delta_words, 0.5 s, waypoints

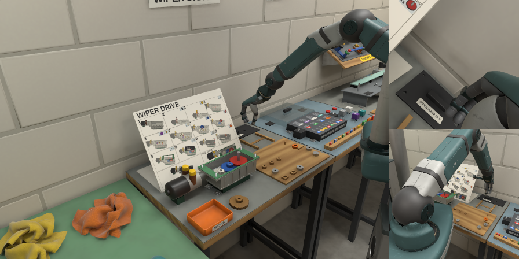R 230 523 1221, 0 100 -1, -63 1 78, 27, tips 15 25 125, 21 67 126, 4 68 125. Base. Camera 1472, -2 41 91, 100 4 0

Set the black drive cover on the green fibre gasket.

R left 55 down 53 away 64 tipleft 1 close 2t500501500i500499500m500499500 B500500500
